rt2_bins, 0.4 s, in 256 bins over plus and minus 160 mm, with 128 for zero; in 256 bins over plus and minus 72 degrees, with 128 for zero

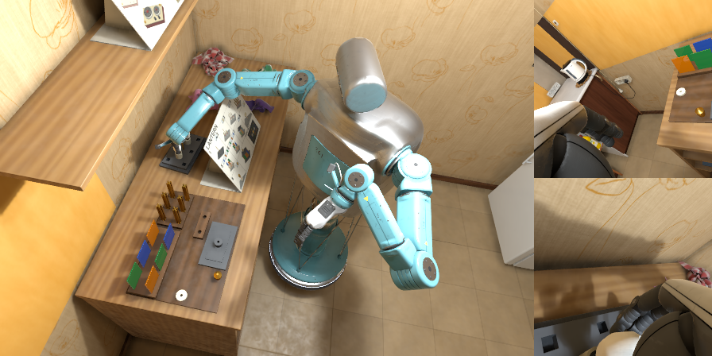R 435 -575 94, -1 0 -100, -38 -93 0, 30, tips 16 23 125, 24 68 125, 6 68 125. L 376 171 387, 0 0 -100, -100 0 0, 96, tips 15 12 123, 21 -106 124, 4 -106 125. Base. Camera 807 391 1271, -41 -41 -82, -77 63 7

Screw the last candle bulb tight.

0 129 128 128 129 127 193 153 128 125 128 128 131 128 128 131 128 128 128 128 128 128 128 0 128 128 128 128 128 128 128 128 128 128 128 128
